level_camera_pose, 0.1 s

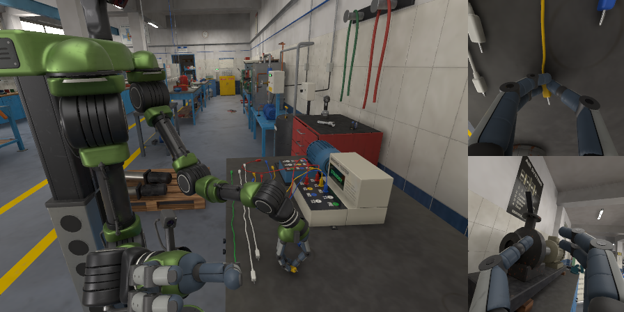R -36 191 172, 47 -58 -67, -88 -26 -40, 40, tips 0 -29 145, 12 28 147, -12 28 146. L 156 566 572, -1 100 -8, 100 1 2, 0, tips 0 9 143, 12 -1 143, -12 -11 146. Base. Camera 1531, -1 35 94, 100 3 0
R491548293547442433412474460040t500500500i500500500m500500500 L539642393499600492600501502000t500500500i500500500m500500500 B500500500

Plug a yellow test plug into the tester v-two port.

R491548293547442433412474460041i500501500 L539641393499600492600501502000t500481490i500500501m500530482
